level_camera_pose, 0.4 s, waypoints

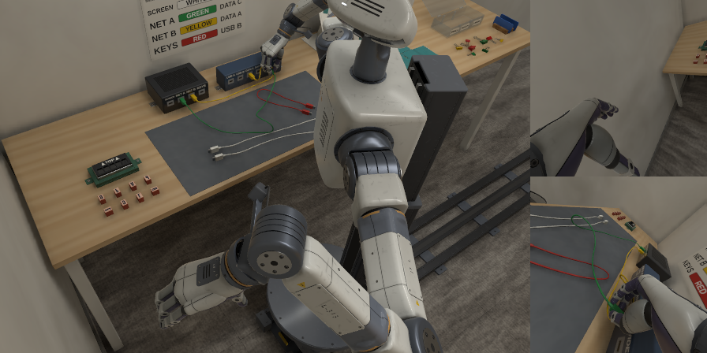R 69 1048 1488, -4 100 -5, -78 -6 -62, 8, tips 18 38 124, 25 62 126, 6 59 125, -11 43 56, -22 42 51. L -70 669 318, 0 100 0, 100 0 5, 96, tips 15 12 123, 21 -106 124, 4 -106 125, -13 -107 122, -28 -104 102. Base. Camera 1097, 3 75 66, 100 -4 0
R517762622496600495422494438008t500500500i500500500m500500500r500500500l500500500 L483667329500600500600500505096t500500500i500500500m500500500r500500500l500500500 B500500500

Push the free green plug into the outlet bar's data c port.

R519762620496600496422494438000t500519492i496485495m500489495l501499500 L483667330500600500600500505096
